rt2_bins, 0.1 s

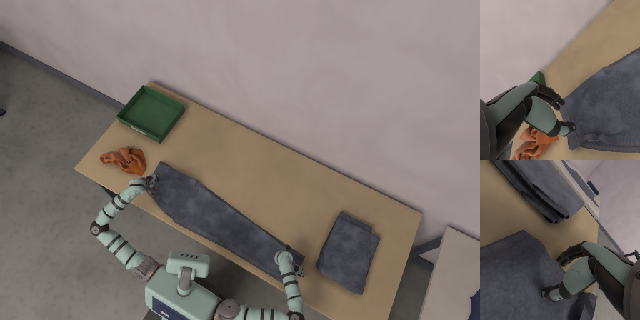R 501 -433 814, 0 7 -100, -1 -100 -7, 54, tips 13 6 105, 18 72 106, 3 72 105. L 508 446 1002, 0 -1 -100, -99 -17 0, 36, tips 13 -15 105, 17 -64 105, 3 -64 105. Base. Camera 102 -274 2741, 39 20 -90, 48 -88 2

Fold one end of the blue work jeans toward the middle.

0 128 128 128 128 128 128 83 128 128 128 128 128 127 128 128 128 128 128 128 128 128 128 142 128 128 128 128 128 128 128 128 128 128 128 128
